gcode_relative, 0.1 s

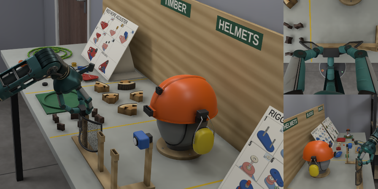R 412 67 156, 38 3 -93, -40 -90 -19, 33, tips 0 -31 152, 29 17 152, -9 5 146. Base. Camera 90 -1284 806, 34 85 -39, 93 -35 5

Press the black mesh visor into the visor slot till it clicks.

G91 G1 X0.0 Y0.0 Z0.0 A0.0 B0.0 C0.0 S18.1
M100 (middle) 0.2 -0.1 0.9
